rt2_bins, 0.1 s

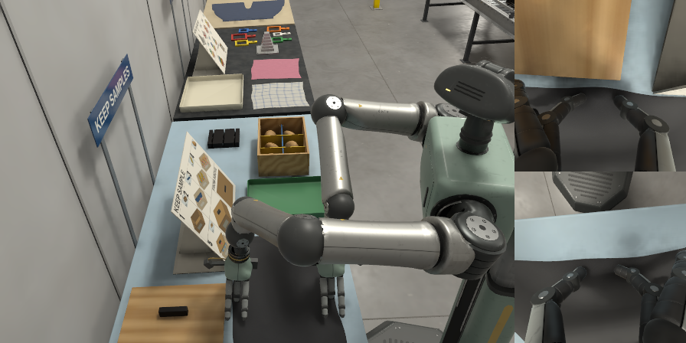R 355 110 18, 1 0 -100, -24 97 0, 41, tips 0 -30 145, 23 103 129, 0 29 146, -23 101 131. L 615 173 18, 11 2 -99, 24 -97 1, 41, tips 0 30 145, 23 -103 129, 0 -29 146, -23 -99 133. Base. Camera 314 917 1052, 22 -77 -60, -97 -24 -5

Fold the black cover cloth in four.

0 128 128 128 128 128 128 188 128 129 128 128 128 128 128 127 129 128 128 128 128 128 128 128 128 128 187 128 127 128 128 128 128 128 129 127 128 128 128 128 128 128
